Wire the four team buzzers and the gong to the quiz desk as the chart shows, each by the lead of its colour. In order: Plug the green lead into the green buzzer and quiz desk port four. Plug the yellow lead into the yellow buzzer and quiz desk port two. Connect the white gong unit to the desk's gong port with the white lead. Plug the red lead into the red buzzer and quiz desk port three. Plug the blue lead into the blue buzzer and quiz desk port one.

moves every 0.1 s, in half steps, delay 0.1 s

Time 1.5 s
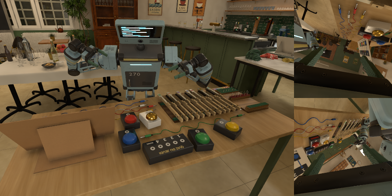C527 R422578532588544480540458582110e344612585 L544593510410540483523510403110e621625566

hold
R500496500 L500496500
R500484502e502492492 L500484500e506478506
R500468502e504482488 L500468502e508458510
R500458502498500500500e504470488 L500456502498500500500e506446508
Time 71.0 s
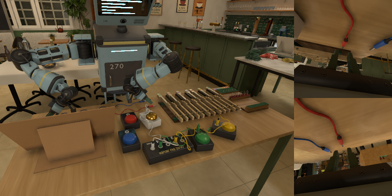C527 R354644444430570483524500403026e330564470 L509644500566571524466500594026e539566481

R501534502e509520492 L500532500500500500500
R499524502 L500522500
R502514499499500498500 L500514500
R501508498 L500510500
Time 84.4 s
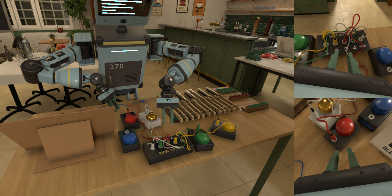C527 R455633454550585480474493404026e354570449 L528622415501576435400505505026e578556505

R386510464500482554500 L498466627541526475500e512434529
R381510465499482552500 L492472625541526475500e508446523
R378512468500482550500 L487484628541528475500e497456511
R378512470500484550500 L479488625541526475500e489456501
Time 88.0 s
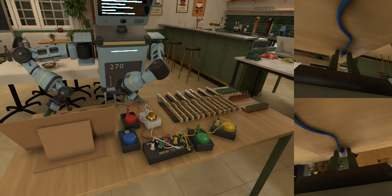C527 R340651458434570475536500407016e320564489 L493652519565571527462500593016e520575479

R500502500
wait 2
R505476491 L501476496
R508444481 L503444490
R514412469 L510412480
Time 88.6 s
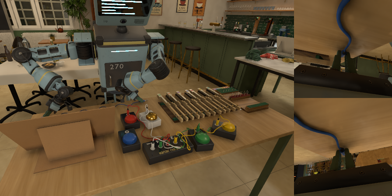C527 R340650458434570475536500407012e319564490 L493650518565571527462499593012e520574479

R518394460 L519394472500500500500
R524390453500504494500 L525390466494496505500
R532392449498510485500 L531390459487490509500e560374516
R539394445496512478500 L535394454480486511500e571364529
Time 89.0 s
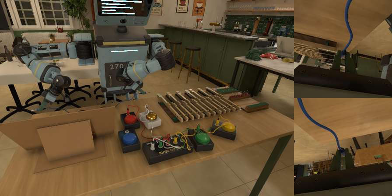C527 R345625448437574476534499406012e317560497 L497626512562574526460501592012e533550479

R544396442495514475500 L538396451477484514500e586388547
R550402444495516474500 L541402447476484516500e597414558
R559404442493516473500e511490470 L547404441476482516500e591410573
R567408445494516471500 L549410435476482516500e582416583
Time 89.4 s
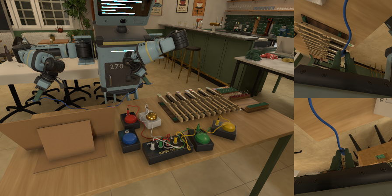C527 R354606438448583479524491403012e319559491 L504606502552583519451511586012e548533488

R572412446496516472500 L546414430474482517500e575438583
R582418447495516469500 L550418425472482517500e571464577
R590426450495516467500 L551426419472482517500e563482569
R599430454493518467500e547468433 L553432414471480519500
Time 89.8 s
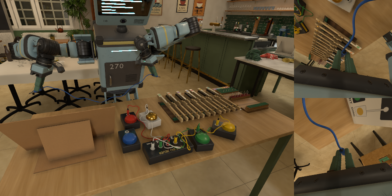C527 R370586426466592480509482402012e326552477 L515587486539592509438519576012e566519505

R606436459493518467500 L552438409470480518500
R613450465494518465500 L548450408470480518500
R620456469492518462500 L546458403469480520500
R626470477492518462500 L544472401469480520500e520514516
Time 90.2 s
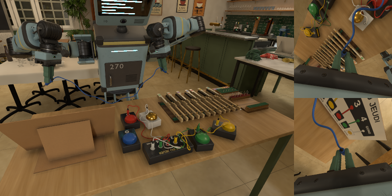C527 R394572417488597479490478403012e337545463 L526572467525597493424524560012e576519516

R630482483492518462500e551480461 L540486399467478519500e519526506
R633496489492518462500e548488464 L536500400467478519500
R633508494493518460500 L532512401467478521500
R630526497493518460500 L527530404467478521500
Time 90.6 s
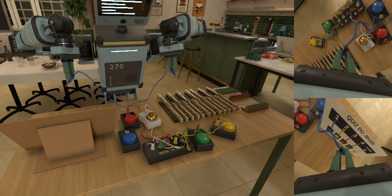C527 R422567412511596474470478407012e349541454 L536568445513596473412523542012e580525518

R625538502492518462500 L523542409467478519500
R617556506492518462500 L517558413467478519500e512546489
R610568508492518462500 L513570420467480519500
R597582510494518463500 L509584429467480519500
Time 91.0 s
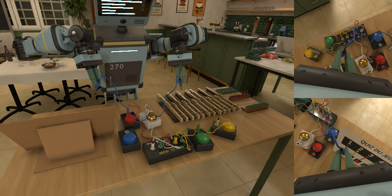C527 R449575412533588466452485414012e359545446 L542576425505588453404517521012e582534515

R586596513494518463500 L505598435469480520500
R570604510492516464500 L502606444470480518500e504566487
R553608510493514469500 L499608454472482517500e502570488
R541606510496508478500 L494606463482490511500e493568481
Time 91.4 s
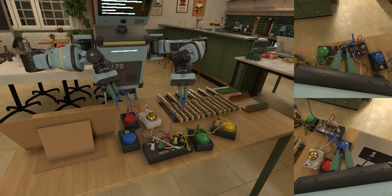C527 R470597414551574456437497423012e366563442 L544598410502574433400504502012e584551512

R529598507497504489500 L493598469492496506500e486558477
R518586503 L493584475e483546478
R510576503 L494574484e484540483
R505556504 L495554488e487530488
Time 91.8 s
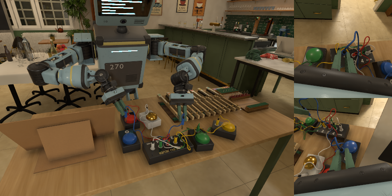C527 R476616415554570453434501425012e369573442 L544615404501570429400500498012e582560508

R501542502 L496540493e490522491
R500524500 L497524497e495512494
hold
hold
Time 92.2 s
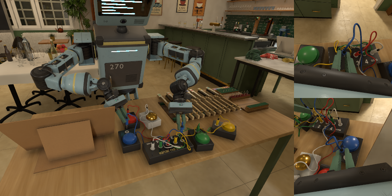C527 R476625415554569453434500425012e370579443 L543624402501570429400500498012e579565506

hold
hold
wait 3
L499502502
hold
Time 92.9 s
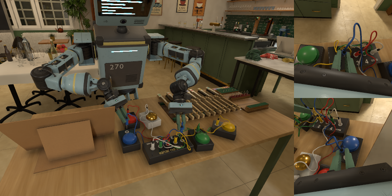C527 R476625415554569453434500424012e370579443 L543624402501570429400500499012e579565506

L500500500
hold
L501504498
L501510498
L501516496
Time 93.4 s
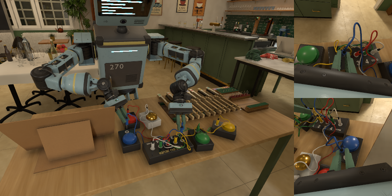C527 R476625415554569453434500424012e370579443 L543626402501570429400500499012e579565506

L501516496
L507514498
L518508503
L527504508
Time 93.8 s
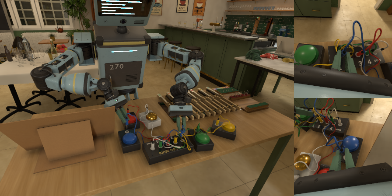C527 R476625415554569453434500424012e370579443 L544628401501570429400500499012e579567506

L530502511
L528502510
L529502509
L529502509e511492514
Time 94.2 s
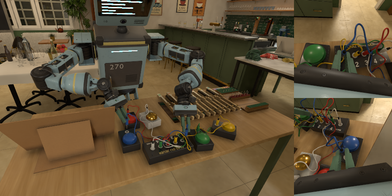C527 R476625415554569453434500424012e370578443 L551629403501570428400500499012e582567509

L529500509e511490514
L521498506e509494513
L510500503e505500506
L498496499e500498500
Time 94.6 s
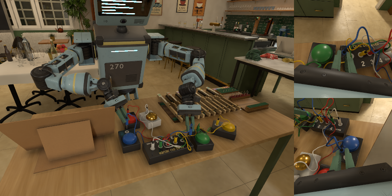C527 R476625415554569453434500424012e370578443 L556629405501570429400500499012e584566512

L489494497e497498495
L478488491e493496489
L466494488e486500483
L462492487e483500480
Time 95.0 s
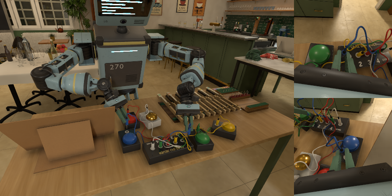C527 R476625415554570453434500424012e370579443 L553627404501570429400500499012e583565511

L466498488e485502481
L476500491e489502486
L489498497e495502494
L496496499498500501500e500498500
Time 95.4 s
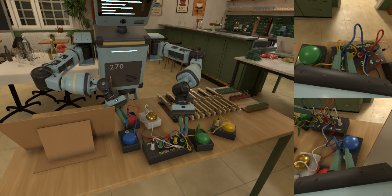C527 R476625415554569453434500424012e370579443 L546627401501570429400500499012e580566507

hold
L500500500500500500500
hold
L500500500
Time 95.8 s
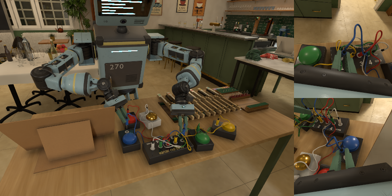C527 R476625415554569453434500424012e370578443 L546626401501570428400500498012e580565507

hold
L500496500
L500486500
L509482505
L523490513
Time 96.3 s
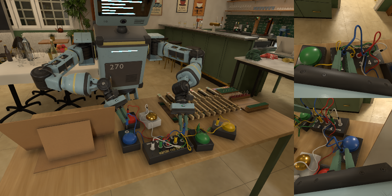C527 R476625415554569453434500424012e370578443 L546625401501570428400500499012e580565507

L525504516
L514518508
L502524501
L500522500
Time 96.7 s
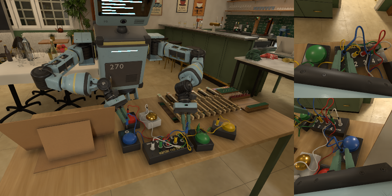C527 R476625415554569453434500424012e370578443 L550626404501570428400500498012e582565510

L496514501
L487506502
L479502502
L474500503
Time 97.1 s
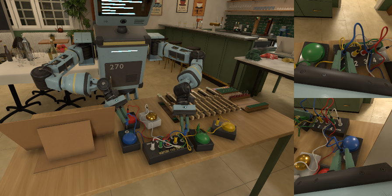C527 R476625415554569453434500424012e370578443 L548629404501570428400500498012e582567509

L474500503
L475502505
L478500504
L479500508
